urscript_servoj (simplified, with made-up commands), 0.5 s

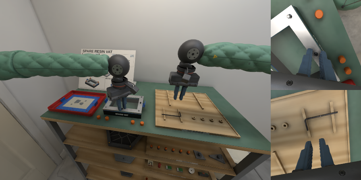R joints 120 66 -100 135 -69 94 -95, 514 -271 103, -1 0 -100, 28 96 0, 16. L joints 106 33 -91 128 105 -88 124, 531 5 54, 0 1 -100, -49 87 1, 16. Torso joints 456. Base. Camera 149 -14 379, 85 -11 -51, -13 -99 0
right: servoj([2.1020, 1.1468, -1.7517, 2.3544, -1.2029, 1.6339, -1.6610])
right: rq_move(218)
left: servoj([1.8463, 0.5780, -1.5872, 2.2330, 1.8301, -1.5391, 2.1637])
left: rq_move(218)
set_torso([0.456])
set_base([0.000, 0.000, 0.0000])

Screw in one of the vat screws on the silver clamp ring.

right: servoj([2.1033, 1.1463, -1.7507, 2.3531, -1.2009, 1.6352, -1.6615])
left: servoj([1.8952, 0.5762, -1.6338, 2.2318, 1.8491, -1.4976, 2.7310])
left: rq_move(255)
set_torso([0.455])
set_base([0.000, 0.000, 0.0001])
